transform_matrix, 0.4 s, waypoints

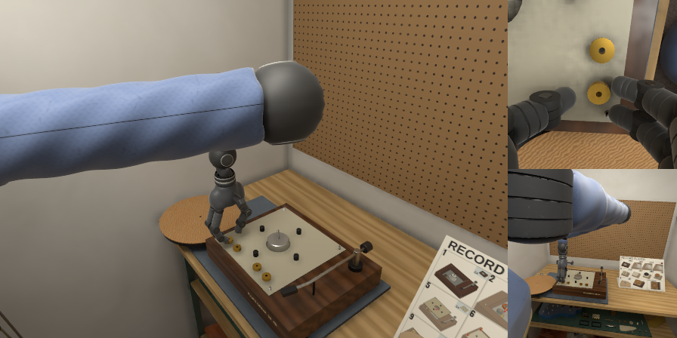R 714 -241 132, 0 0 -100, -96 28 0, 32, tips 0 -27 175, 15 27 177, -15 28 177. Base. Camera 122 -862 796, 67 58 -47, 63 -77 -5
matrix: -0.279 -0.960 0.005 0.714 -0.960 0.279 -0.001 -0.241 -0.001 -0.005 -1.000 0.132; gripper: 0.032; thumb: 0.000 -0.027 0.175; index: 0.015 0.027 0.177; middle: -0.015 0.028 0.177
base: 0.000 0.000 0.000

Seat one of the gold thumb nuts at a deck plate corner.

matrix: -0.278 -0.961 0.007 0.713 -0.961 0.278 0.003 -0.241 -0.005 -0.005 -1.000 0.126; gripper: 0.036; thumb: 0.000 -0.030 0.176; index: 0.015 0.029 0.178; middle: -0.015 0.027 0.178
base: 0.000 0.000 0.001
